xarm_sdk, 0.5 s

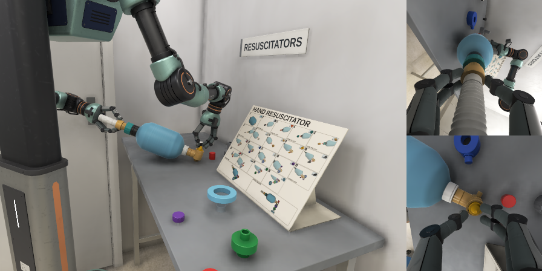R 417 -308 85, -7 27 -96, 78 -58 -23, 19, tips 0 -19 146, 12 18 147, -12 17 147. L 278 37 153, 23 -92 -32, 27 -26 93, 32, tips 0 24 144, 12 -25 146, -12 -24 146. Base. Camera -530 -757 396, 88 41 -25, 44 -90 4
right.set_servo_cartesian([416.9, -307.9, 85.5, -166.7, -9.9, 51.4])
right.set_gripper_position(131)
right.move_thumb(0.0, -18.8, 145.8)
right.move_index(11.5, 17.9, 146.9)
right.move_middle(-11.5, 17.4, 146.5)
left.set_servo_cartesian([277.9, 37.4, 152.6, 109.3, 10.5, 17.9])
left.set_gripper_position(213)
left.move_thumb(0.0, 23.9, 144.2)
left.move_index(11.5, -25.2, 146.0)
left.move_middle(-11.5, -24.3, 145.8)
base.move(0.0, 0.0, 0.0)

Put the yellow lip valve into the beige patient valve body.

right.set_servo_cartesian([418.3, -314.4, 104.9, -166.6, -9.9, 51.3])
right.set_gripper_position(135)
right.move_thumb(0.0, -18.3, 145.7)
right.move_index(11.5, 19.0, 146.9)
left.set_servo_cartesian([277.7, 37.4, 153.1, 109.1, 10.5, 17.9])
left.set_gripper_position(114)
left.move_thumb(0.0, -13.4, 125.1)
left.move_index(11.5, 9.6, 130.1)
left.move_middle(-11.5, 8.4, 130.9)
base.move(0.1, 0.0, 0.0)
